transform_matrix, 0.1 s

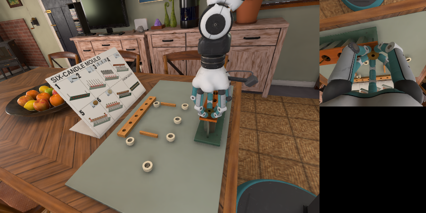R 404 121 146, 0 0 -100, 80 60 0, 24, tips 0 -20 146, 19 -8 145, 13 16 145, -12 16 146, -18 -6 145. Base. Camera 275 525 455, 52 -64 -56, -82 -56 -12
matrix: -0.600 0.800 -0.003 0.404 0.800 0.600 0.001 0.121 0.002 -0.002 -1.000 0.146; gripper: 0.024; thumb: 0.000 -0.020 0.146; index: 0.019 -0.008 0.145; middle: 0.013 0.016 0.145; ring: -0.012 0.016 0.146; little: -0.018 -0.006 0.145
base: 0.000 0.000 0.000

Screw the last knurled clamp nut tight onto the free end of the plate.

matrix: -0.186 0.983 -0.003 0.404 0.983 0.186 0.001 0.121 0.002 -0.003 -1.000 0.147; gripper: 0.009; thumb: 0.000 -0.010 0.141; index: 0.005 -0.001 0.136; middle: 0.003 0.003 0.136; ring: -0.004 0.001 0.137; little: -0.002 0.001 0.137
